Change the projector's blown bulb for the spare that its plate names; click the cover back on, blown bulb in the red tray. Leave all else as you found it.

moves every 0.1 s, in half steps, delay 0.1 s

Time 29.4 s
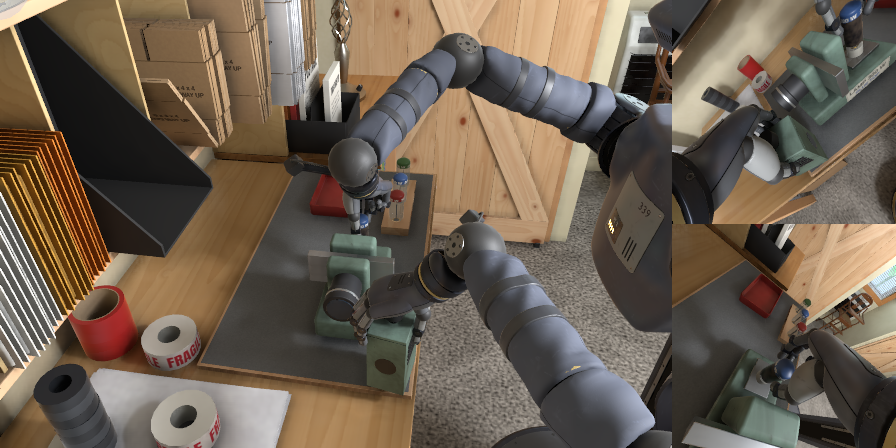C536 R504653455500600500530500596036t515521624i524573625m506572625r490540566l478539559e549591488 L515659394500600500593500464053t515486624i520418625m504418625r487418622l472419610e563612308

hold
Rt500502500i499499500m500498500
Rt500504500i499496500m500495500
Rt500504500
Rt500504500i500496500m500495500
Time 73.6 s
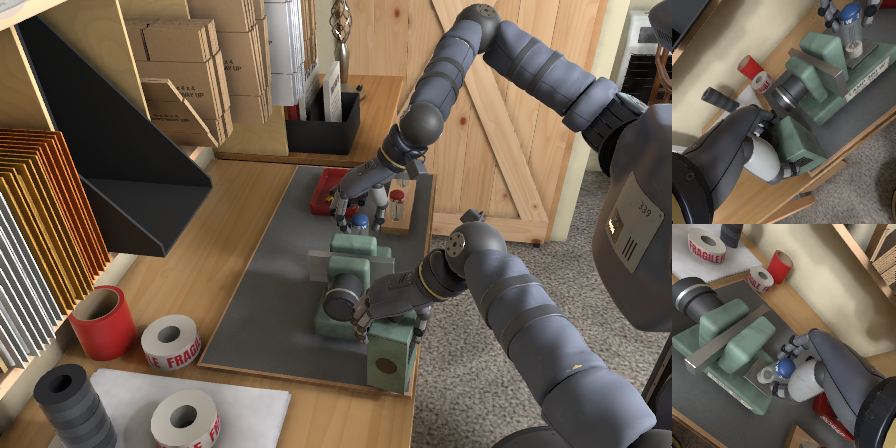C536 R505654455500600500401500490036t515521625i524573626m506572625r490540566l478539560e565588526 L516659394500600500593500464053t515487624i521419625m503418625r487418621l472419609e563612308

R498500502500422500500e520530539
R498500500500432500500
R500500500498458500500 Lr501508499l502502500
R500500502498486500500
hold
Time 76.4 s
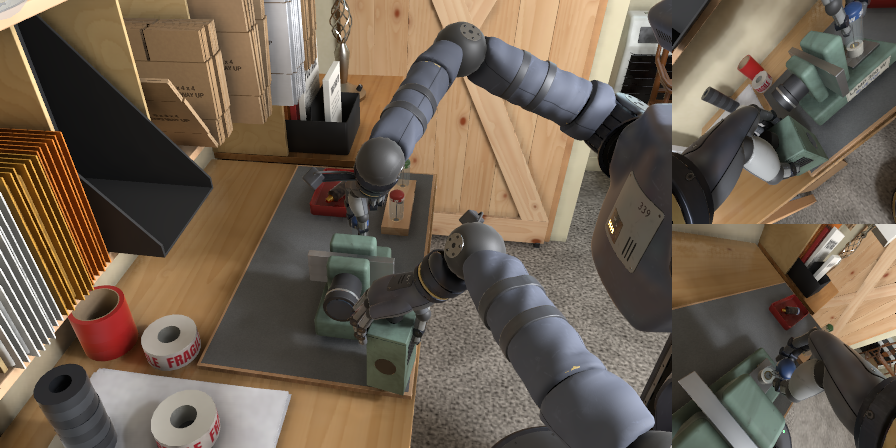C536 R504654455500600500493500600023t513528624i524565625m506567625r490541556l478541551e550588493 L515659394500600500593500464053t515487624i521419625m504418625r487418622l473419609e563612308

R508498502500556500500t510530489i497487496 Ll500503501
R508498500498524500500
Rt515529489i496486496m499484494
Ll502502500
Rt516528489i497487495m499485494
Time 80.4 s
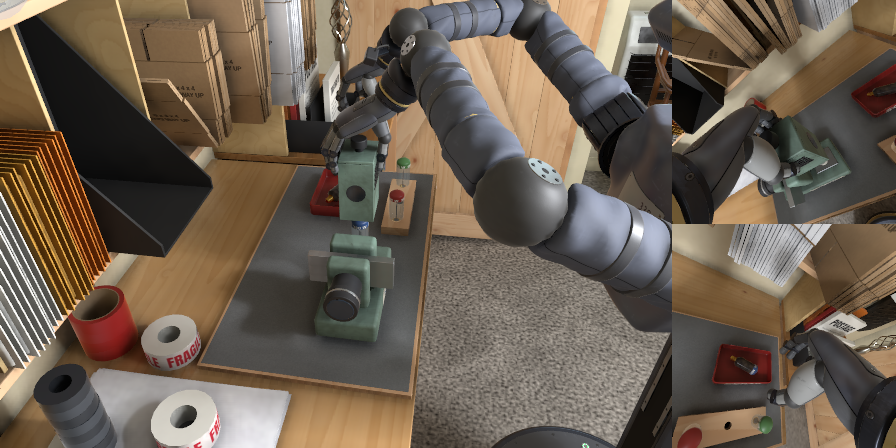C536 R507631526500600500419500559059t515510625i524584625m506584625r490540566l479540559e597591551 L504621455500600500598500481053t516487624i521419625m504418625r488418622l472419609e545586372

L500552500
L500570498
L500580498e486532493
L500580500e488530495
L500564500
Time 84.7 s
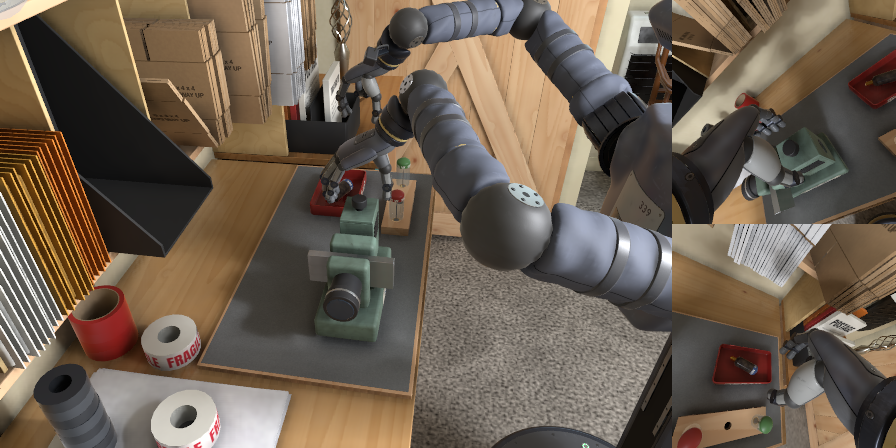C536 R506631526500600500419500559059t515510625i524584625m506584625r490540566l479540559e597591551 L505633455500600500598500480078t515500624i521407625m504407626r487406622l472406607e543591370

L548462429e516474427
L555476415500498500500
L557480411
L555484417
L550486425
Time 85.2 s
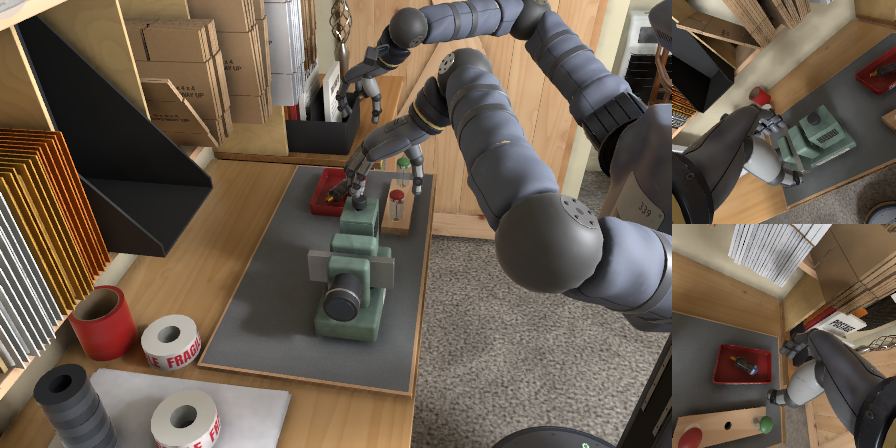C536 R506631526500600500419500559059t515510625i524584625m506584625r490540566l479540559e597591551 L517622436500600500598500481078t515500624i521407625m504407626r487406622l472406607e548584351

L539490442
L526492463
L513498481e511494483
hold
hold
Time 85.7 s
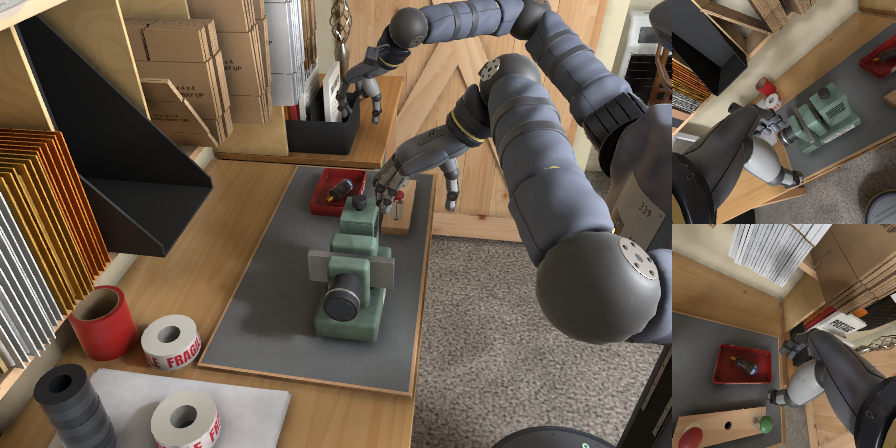C536 R506631526500600500419500559059t515510625i524584625m506584625r490540566l479540559e597591551 L526619422500600500598500481078t515500624i521407625m504407626r487406622l472406607e552584337

hold
hold
hold
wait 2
L500502500
hold
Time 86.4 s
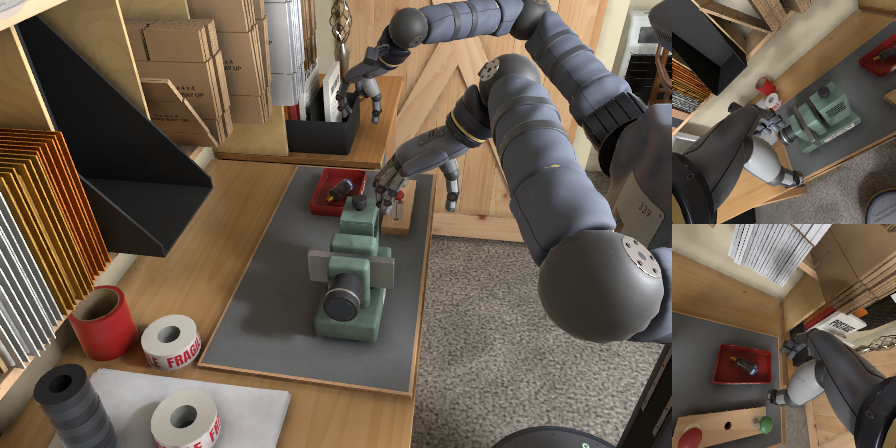C536 R506631526500600500419500559059t515510625i524584625m506584625r490540566l479540559e597591551 L526619423500600500598500481078t515500624i521407625m504407626r487406622l472406607e553584337

hold
hold
hold
hold
hold
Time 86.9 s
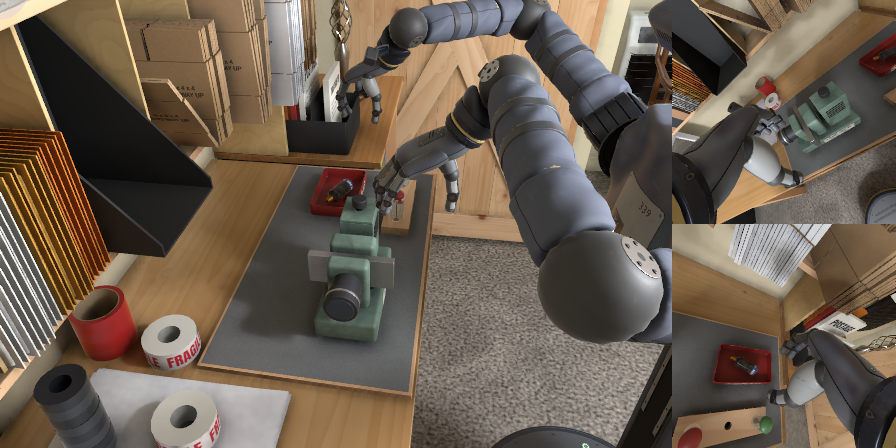C536 R506631526500600500419500559059t515510625i524584625m506584625r490540566l479540559e597591551 L526619422500600500598500481078t515500624i521407625m504407626r487406622l472406607e553584337

hold
hold
hold
hold
hold
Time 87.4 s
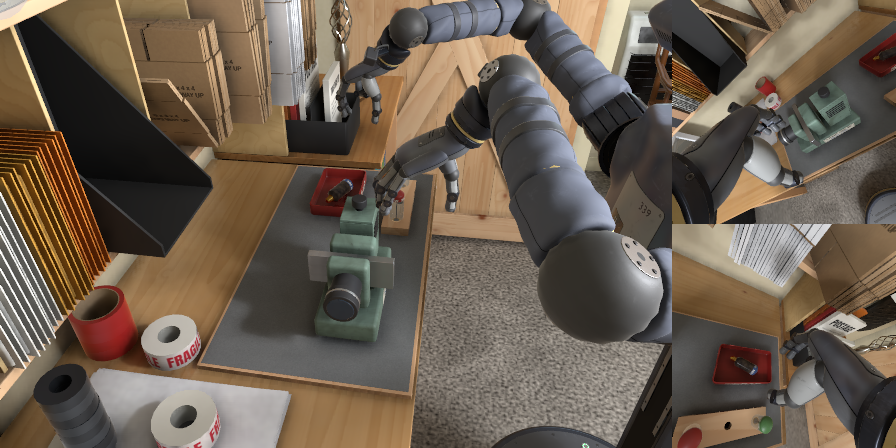C536 R506631526500600500419500559059t515510625i524584625m506584625r490540566l479540559e597591551 L526619423500600500598500481078t515500624i521407625m504407626r487406622l472406607e553584337

done
